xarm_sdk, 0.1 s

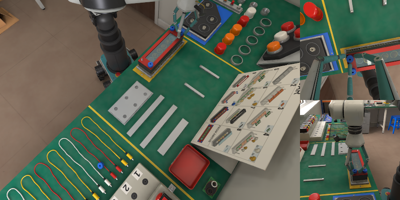R 318 279 863, 0 0 -100, -36 -93 0, 31, tips 0 -22 199, 19 11 199, -19 11 200. Base. Camera 757 -139 1483, -31 17 -93, 50 87 -1
arm.set_servo_cartesian([318.2, 278.9, 863.0, -180.0, 0.3, -21.2])
arm.set_gripper_position(153)
arm.move_thumb(0.0, -22.1, 199.5)
arm.move_index(18.8, 11.1, 199.4)
arm.move_middle(-19.5, 11.1, 199.8)
base.move(0.0, 0.0, 0.0)

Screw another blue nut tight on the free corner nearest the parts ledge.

arm.set_servo_cartesian([318.4, 278.6, 863.2, -179.8, -0.2, 15.8])
arm.set_gripper_position(154)
arm.move_thumb(0.0, -22.1, 199.4)
arm.move_index(18.9, 11.2, 199.4)
arm.move_middle(-20.0, 10.6, 199.7)
base.move(0.1, 0.2, 0.0)
